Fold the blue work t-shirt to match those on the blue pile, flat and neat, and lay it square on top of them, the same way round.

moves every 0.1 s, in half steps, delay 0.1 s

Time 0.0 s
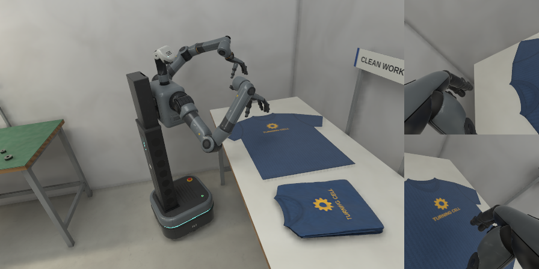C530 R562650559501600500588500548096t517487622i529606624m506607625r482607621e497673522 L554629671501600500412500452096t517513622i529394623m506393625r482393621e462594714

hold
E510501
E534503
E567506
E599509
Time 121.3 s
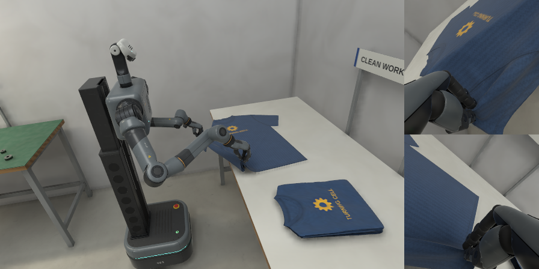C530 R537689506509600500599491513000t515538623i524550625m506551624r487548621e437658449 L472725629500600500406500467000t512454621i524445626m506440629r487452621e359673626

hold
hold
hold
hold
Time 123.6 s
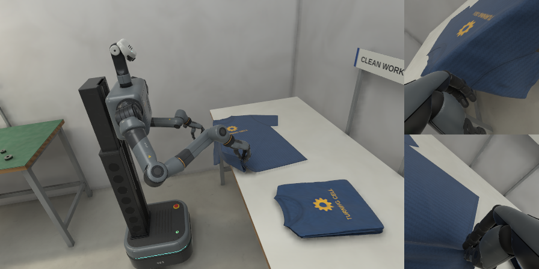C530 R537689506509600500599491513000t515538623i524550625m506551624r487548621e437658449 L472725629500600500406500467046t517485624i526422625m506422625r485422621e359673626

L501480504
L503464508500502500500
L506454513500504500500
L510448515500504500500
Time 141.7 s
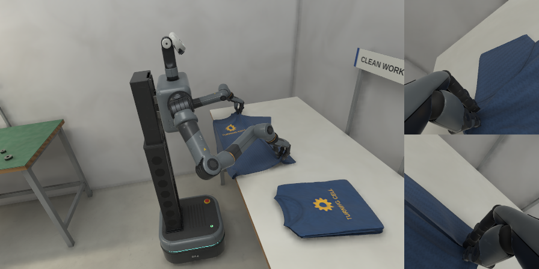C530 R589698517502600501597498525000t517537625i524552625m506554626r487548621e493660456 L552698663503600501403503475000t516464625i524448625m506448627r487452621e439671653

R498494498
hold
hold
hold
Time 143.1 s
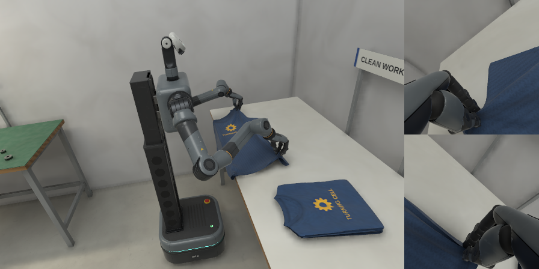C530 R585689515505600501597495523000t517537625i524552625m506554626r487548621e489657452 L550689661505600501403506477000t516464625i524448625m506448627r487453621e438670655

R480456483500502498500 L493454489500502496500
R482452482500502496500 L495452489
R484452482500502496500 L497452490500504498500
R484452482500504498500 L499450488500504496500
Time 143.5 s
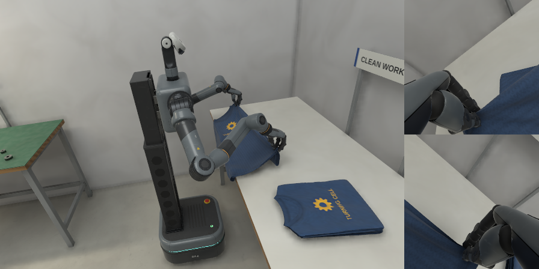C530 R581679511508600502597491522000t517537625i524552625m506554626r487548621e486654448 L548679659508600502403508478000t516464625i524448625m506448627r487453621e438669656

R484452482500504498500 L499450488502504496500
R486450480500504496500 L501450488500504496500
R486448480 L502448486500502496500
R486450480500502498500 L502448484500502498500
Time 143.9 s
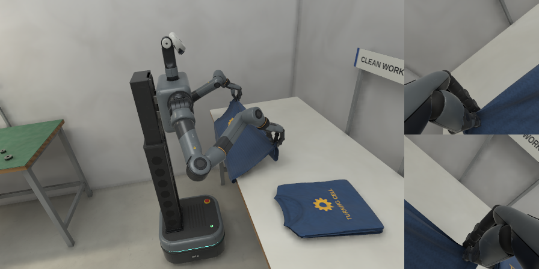C530 R577668507511599503598488519000t517537625i524552625m506554626r487548621e483650444 L548668656511599502402512481000t516464625i524448625m506448627r487453621e441667659

R488452480500504496500 L504452486500504498500
R488454480500504496500 L506452487500504496500
R488454480498504498500 L506454487500504496500
R490456481498504498500 L506456487
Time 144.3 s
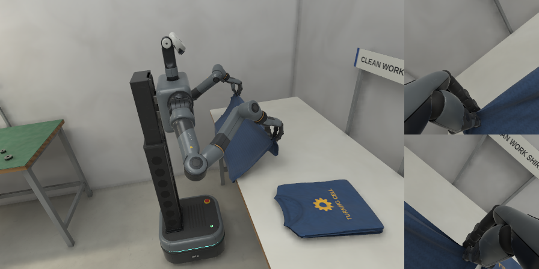C530 R574657503514599503598486517000t517537625i524552625m506554626r487548621e480648442 L549657653514599502402514483000t516464625i524448625m506448627r487453621e447666661

R492458483500502498500 L506458487500502498500e545510492
R492462483500502498500 L506462487500504496500e554524472
R494464483500504498500e513540528 L506466487e552520474
R496468485500502498500e529582562 L505470489500502498500e544506487
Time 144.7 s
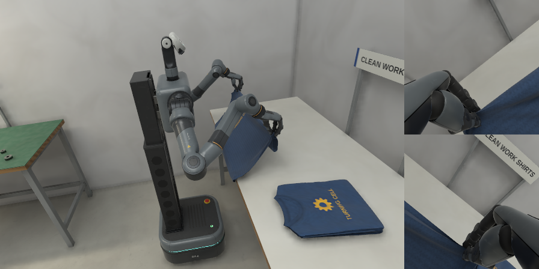C530 R572648500516599503598484515000t517537625i524552625m506554626r487548621e480646441 L551648650516599502402516486000t516464625i524448625m506448627r487453621e457668660

R497474492500502498500e533580573 L507474493e531498498
R498486498e524546547 L504486499e516496502
R498494500498500500500e510514517 Le504498500
hold
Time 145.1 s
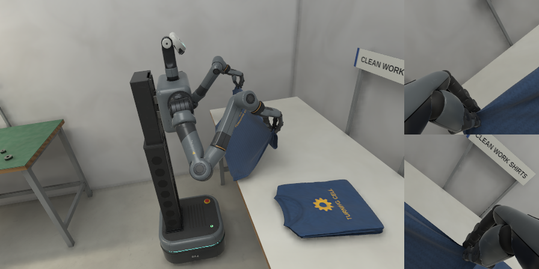C530 R572643497517598503598483512000t516537625i524552625m506554626r487548621e485661453 L552643648517599502402517487000t516464625i524448625m506448627r487453621e464668658

hold
hold
hold
hold
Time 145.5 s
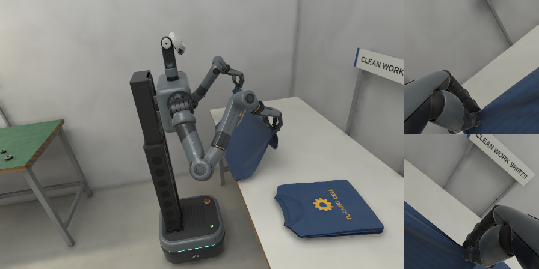C530 R571643497517599502598483513000t516537625i524552625m506554626r487548621e486661454 L552643648517599502402517487000t516464625i524448625m506448627r487453621e464668658

hold
hold
hold
hold
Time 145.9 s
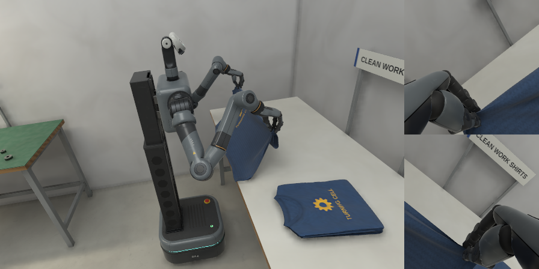C530 R571643497517599502598483513000t516537625i524552625m506554626r487548621e486661454 L552643648517599502402517487000t516464625i524448625m506448627r487453621e464668658

hold
hold
hold
hold
L500498500
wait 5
R508502501500500502500 L508504501
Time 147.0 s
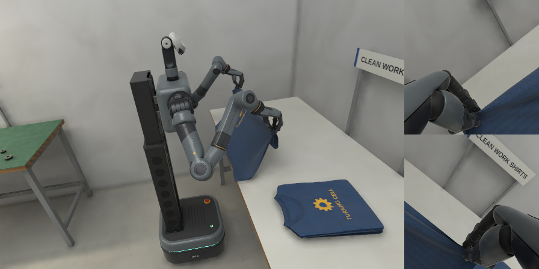C530 R571643497517599502598483513000t516537625i524552625m506554626r487548621e486661454 L552642648517599502402517487000t516464625i524448625m506448627r487453621e464668658

R518506502 L516506502500500502500
R522510503500500504500 L522508503500500504500
R522512503500500504500 L524510503500500504500
R524510503500500504500 L524512503500500504500
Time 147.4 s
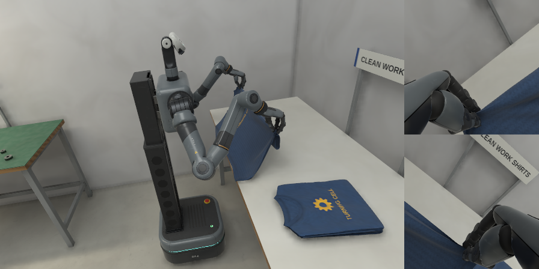C530 R575644498515599502598485513000t516537625i524552625m506554626r487548621e488660454 L555644648515599502402515487000t516464625i524448625m506448627r487453621e466667659

R524510503500500504500 L524512503500500504500
R526512503500500504500 L524512503500502504500
R528516503500500504500 L526512505500500504500
R528516503500500504500 L528516505500500504500
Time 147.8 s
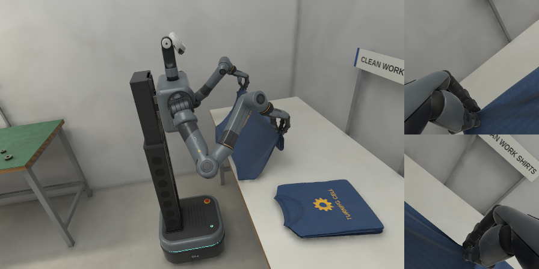C530 R580647498511599502598489513000t516537625i524552625m506554626r487548621e492659454 L561647649512599501402512487000t516464625i524448625m506448627r487453621e469666659

R526516505500500504500 L528518503500500504500
R526518505500500504500 L528518503500500504500
R528520503499500506500 L526518503499500506500
R528520503497500506500 L526520503499500506500
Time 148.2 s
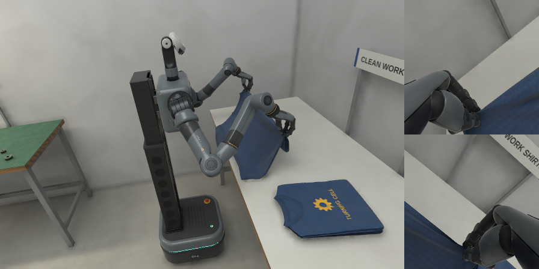C530 R586651499507600501599492513000t516537625i524552625m506554626r487548621e496658456 L567651650508600501401508487000t516464625i524448625m506448627r487453621e473665659

R526524503497500506500 L526524503499500506500
R526526503499500508500 L526526503499500508500
R524528503499500508500 L526528505499500508500
R524530503499500508500 L526532505501500508500
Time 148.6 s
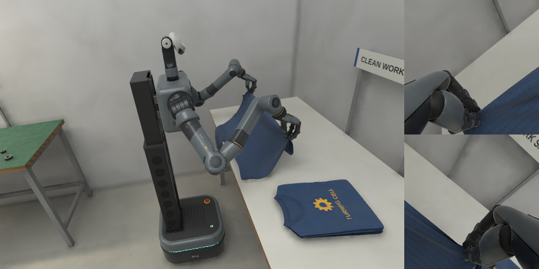C530 R592656500502600500599498513000t516537625i524552625m506554626r487548621e501657457 L572656650502600500401502487000t516464625i524448625m506448627r487453621e477664659

R524532503499500508500 L524532503499500508500
R524534505499500510500 L524534503499500510500
R524536503499500510500 L524536503499500510500
R524538503499500510500 L524538503499500510500
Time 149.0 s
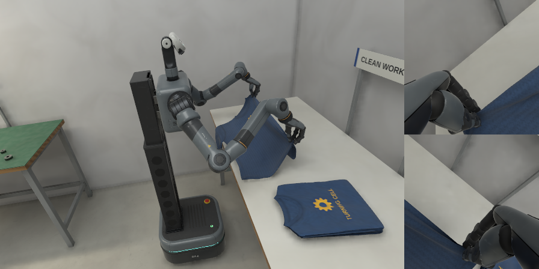C530 R597664501494600499599506513000t516537625i524552625m506554626r487548621e505656460 L578664651494600499401494487000t516464625i524448625m506448627r487453621e480663659

R524538503499500510500 L524538503499500510500
R524538503499500508500 L522538503499500508500
R524540503499500508500 L522540503499500508500
R524538503497500508500 L524538503499500508500
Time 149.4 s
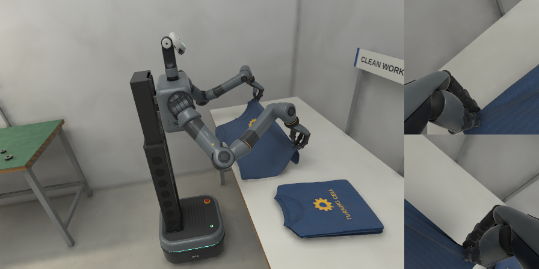C530 R602673501487599499598514513000t516537625i524552625m506554626r487548621e509656463 L583673652487599498402487487000t516464625i524449625m506448627r487453621e484662657

R524538505497500508500 L526538503499500508500
R526536503499500506500 L526536503499500506500
R526534503500500504500 L524536503500500504500
R526532503500500504500 L526532503500500502500
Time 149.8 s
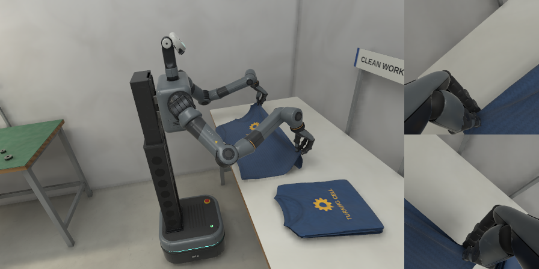C530 R608681502481598498597519513000t516537625i524552625m506554626r487548621e513655467 L588681653481598497403481487000t516464625i524449625m506448627r487453621e489660655

R528530503 L528532503500500502500
R530530506 L530528504
R530528506 L530528504
R532524504 L532524506
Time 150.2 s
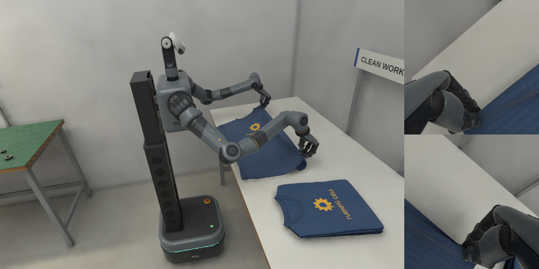C530 R614688503479598498597521512000t516537625i524552625m506554626r487548621e517654471 L595688653479598497403479487000t516464625i524449625m506448627r487453621e493659653

R532524504 L534524504
R534524504 L534524504
R534522504 L534522504
R535520506 L534520504
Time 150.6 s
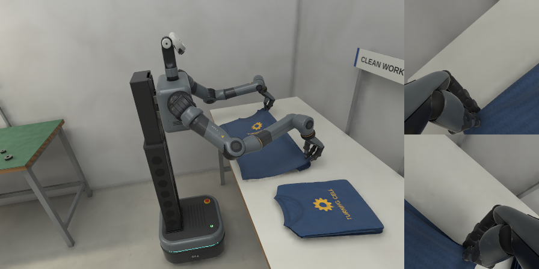C530 R622694504479598498597521512000t516537625i524552625m506554626r487548621e522653476 L602694654479598497403479487000t516464625i524449625m506448627r487453621e499657650

R535518506 L534520504
R533518506 L534518504
R532516504 L534516504
R532514504 L532516502
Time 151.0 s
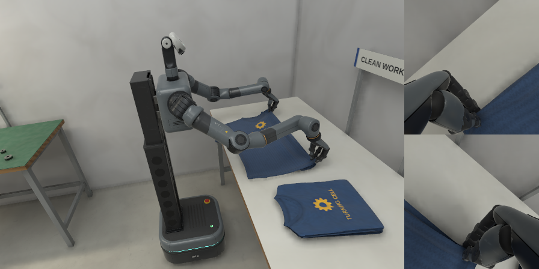C530 R629698505479598498597521512000t516537625i524552625m506554626r487548621e527649483 L610698655479598497403479487000t516464625i524449625m506448627r487453621e506652647

R532514504498500498500 L532514502
R530514506499498494500 L530512504503500494500
R530512504501498492500 L528512503503500492500
R528510503501500490500 L526510503501500490500
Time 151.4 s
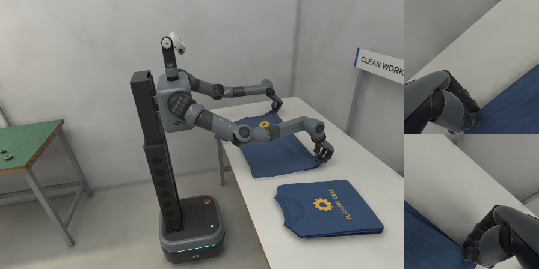C530 R636701506481598498597519513000t516537625i524552625m506554626r487548621e533645490 L617701656481598498403481487000t516464625i524449625m506448627r487453621e513647642

R526508503501500488500 L528508503501500488500
R526508505502500486500 L526510503501500488500
R524508503502500486500 L524508503502500486500
R522508503501500488500 L522508503502500486500
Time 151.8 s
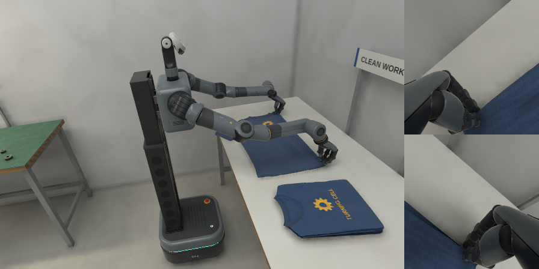C530 R642703507490599499599510513000t516537625i524552625m506554626r487548621e535642495 L623703657489599498401489487000t516464625i524449625m506448627r487453621e516644639

R522506505501500488500 L520508502501500488500
R520506504501500488500 L520506502501500488500
R516506502501500490500 L516504502503500490500
R510502501 L510502501503500494500
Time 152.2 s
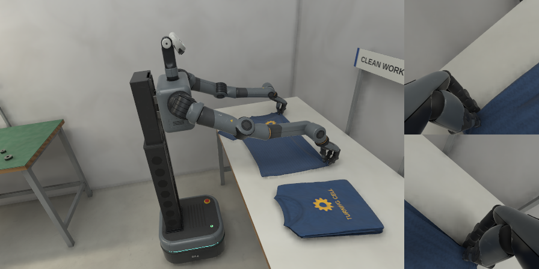C530 R647705507498600500599502513000t516537625i524552625m506553626r487548621e536641499 L627705657498600500401498487000t516464625i524449625m506448627r487453621e518643637

R504500500
hold
hold
hold
hold
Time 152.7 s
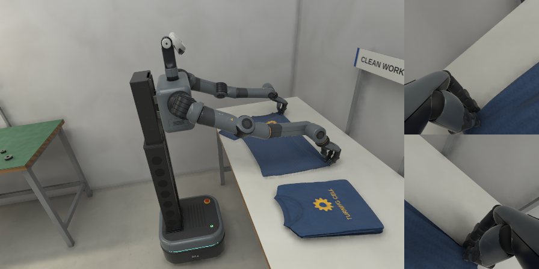C530 R648705508499600500599501513000t516537625i524551625m506553625r487548621e537640500 L628705657500600501401500487000t516464625i524449625m506448627r487453621e518643636

Rt502513495i500495498m500500498r499507501 Lt502485494i500504498m500501497r499492501
Rt501494499i501513501m500512500r498520502 Lt501505499i501485502m500488500r498479502
Rt500479499i502525499m500525500r497530501 Lt500520499i502477500m500479499r497470501
Rt500476499i502524499m500521499r498521499 Lt501522499i502475500m500476499r498481499
Rt500483500m500513500r499510498 Lt500517499i502483498m500484498r499492498
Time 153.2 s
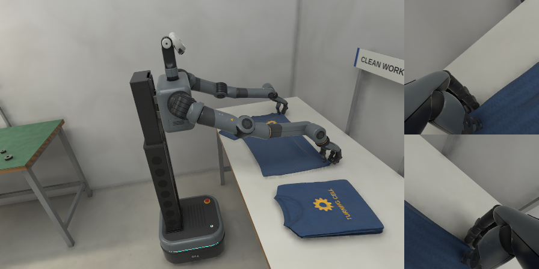C530 R648705508499600500599501513027t517526624i525568625m506571625r485572623e537640500 L628705657500600501401500487024t517474624i525434627m506433626r485428623e518643636

Rm500504500r500504499 Lt500506499i501492498m500493499r500496499
Rt500499500m500501500 Lt500501500
R500500500
hold
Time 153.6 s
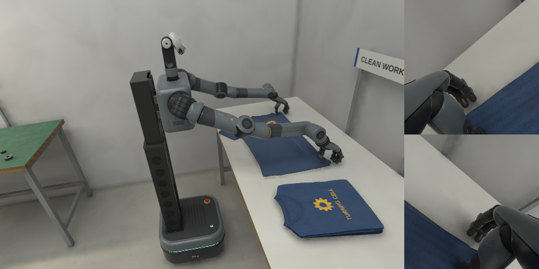C530 R648705508499600500599501513046t517515624i526578625m506578625r485578621e537640500 L628705657500600501401500487046t517485623i526422624m506422624r485422621e518643636

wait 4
R500500500500500498500 L500500500
R504498500501500494500 L504500500501500494500
R508498501501500490500 L508498501501500490500
R512496501502500486500 L512496501501500488500
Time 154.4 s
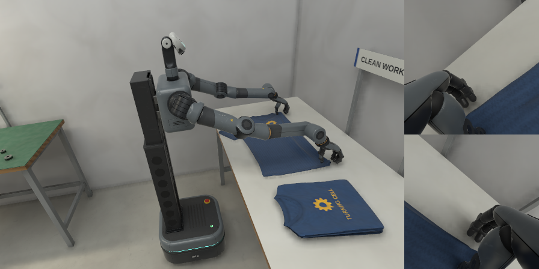C530 R648705508501600500599499513046t517516623i526578625m506578624r485578621e536641500 L629705657502600501401502487046t517485624i526422624m506422624r485422621e518643636

R514496502502500484500 L516494502502500484500
R516496504504500482500 L516496502502500482500
R518494504504500482500 L518496502502500480500
R522496505503500478500 L522494503503500478500
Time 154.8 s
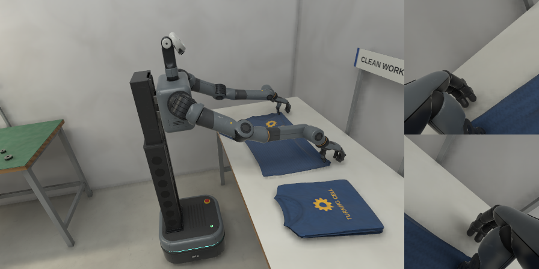C530 R652704508513599502598487513046t517516623i526578625m506578624r485578621e534644498 L632704658513599502402513487046t517485624i526422624m506422624r485422621e516646637

R524496505503500476500 L524496503503500476500
R522496503502500480500 L520496502502500480500
R516494500504500484500 L516496502502500484500
R508490501501500490500 L508492501
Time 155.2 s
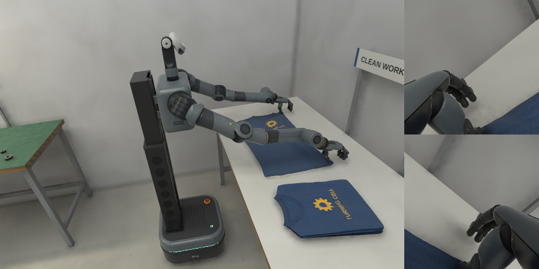C530 R657703509528596504595472513046t517515623i526578625m506578624r485578621e534645499 L638703659528596504405529487046t517485624i526422624m506422624r485422621e515647636

R502488500 L502486500
R500482500 L498480500
R498480500 L498480500
R496478500500500502500 L498478500
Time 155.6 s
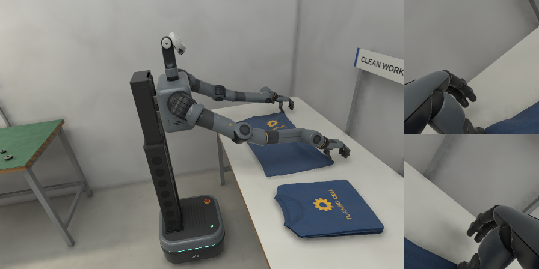C530 R659700509532595504594468513046t517516623i526578625m506578624r485578621e533646498 L639700659532595505406532487046t517485624i526422624m506422624r485422621e514648637

R496476500 L496476500500500502500
R496476500500500502500 L496476500
R494476497500500504500 L496476500500500502500
R494478499 L494478499500500504500
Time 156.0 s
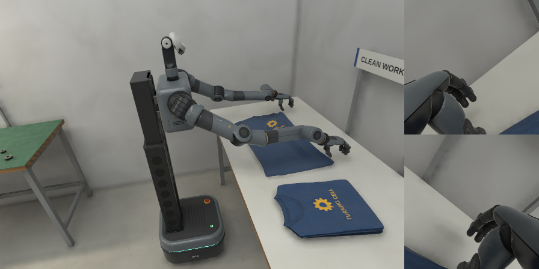C530 R658695509531595504594469513046t517516623i526578625m506578624r485578621e532647494 L638695659531595505406531487046t517485624i526422624m506422624r485422621e513649639

R496482500500500502500 L496480500
R498488500500500502500 L498488500
hold
hold
